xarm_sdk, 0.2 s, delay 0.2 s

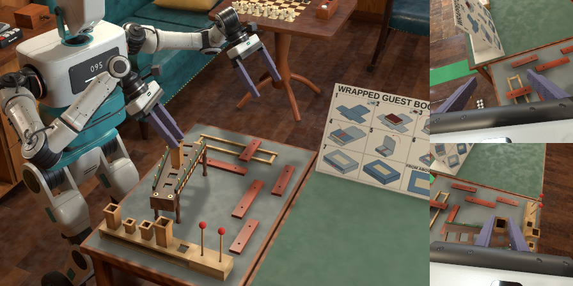R 549 -62 278, 56 22 -80, 38 -93 0, 33. L 533 390 251, 61 5 -79, 9 -100 0, 128. Base. Camera 1513 -1022 1196, -54 63 -57, 76 64 -1
right.set_servo_cartesian([549.5, -62.5, 277.9, 179.8, -37.2, 22.2])
right.set_gripper_position(216)
left.set_servo_cartesian([533.4, 390.4, 250.5, -180.0, -37.9, 5.0])
left.set_gripper_position(850)
base.move(0.0, 0.0, 0.0)

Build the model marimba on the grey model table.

right.set_servo_cartesian([492.5, -4.5, 250.9, 180.4, -36.8, 25.5])
right.set_gripper_position(151)
left.set_servo_cartesian([533.6, 390.4, 250.8, -180.0, -37.9, 5.0])
